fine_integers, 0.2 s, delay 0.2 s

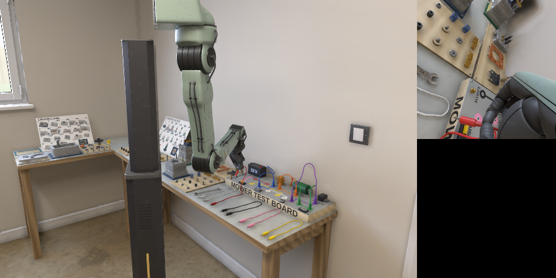R 373 429 121, 35 -8 -93, -9 99 -12, 0, tips 23 47 129, 25 62 131, 8 54 75, -14 52 67. Base. Camera -58 -1091 671, 16 96 -23, 99 -16 0
37327,42872,12076,-1581,27769,-1509,0,2284,4737,12891,2517,6246,13092,812,5389,7547,-1353,5177,6724,0,0,0

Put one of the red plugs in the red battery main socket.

45740,47658,12518,650,24033,-1160,19,2700,7222,11211,3083,3893,11233,812,5391,7537,-1350,5109,6774,5,0,1
